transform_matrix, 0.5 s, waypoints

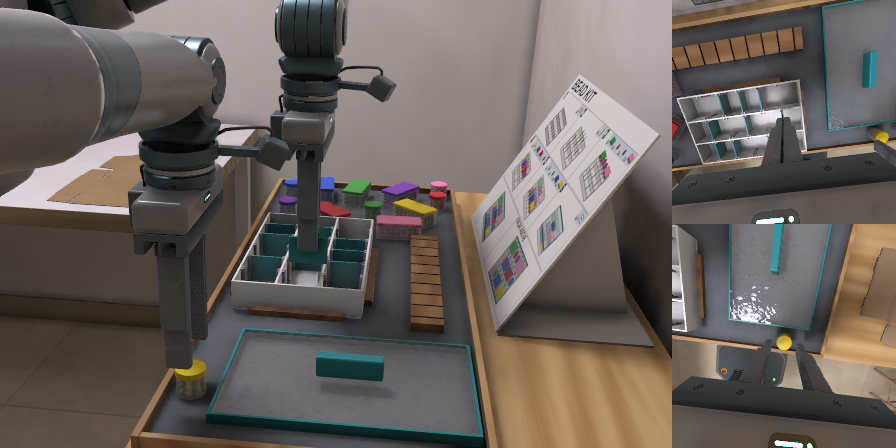R 431 -185 857, 0 0 -100, 5 -100 0, 45. L 510 42 884, 1 0 -100, 5 -100 0, 1. Camera 658 -803 1228, -13 93 -35, 99 15 4
right matrix: 0.999 0.046 0.001 0.431 0.046 -0.999 0.005 -0.185 0.002 -0.005 -1.000 0.857; gripper: 0.045
left matrix: 0.999 0.051 0.009 0.510 0.051 -0.999 -0.001 0.042 0.009 0.002 -1.000 0.884; gripper: 0.001

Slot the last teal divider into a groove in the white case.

right matrix: 0.999 0.046 0.001 0.431 0.046 -0.999 0.003 -0.185 0.001 -0.003 -1.000 0.857
left matrix: 0.999 0.051 -0.001 0.502 0.051 -0.999 0.002 0.043 -0.001 -0.002 -1.000 0.877; gripper: 0.000
